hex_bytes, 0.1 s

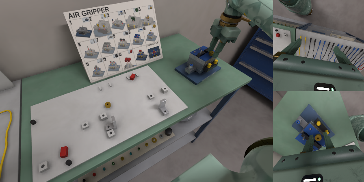R 341 334 525, -2 100 1, 10 1 -99, 33. L -447 195 -115, -1 100 0, -88 0 -48, 110. Base. Head -29 49. Camera 1318, 0 75 66, 100 0 0

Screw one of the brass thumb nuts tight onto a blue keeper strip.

7FC8007FA8027FE573B1E8008008008008008000008007FF803800800
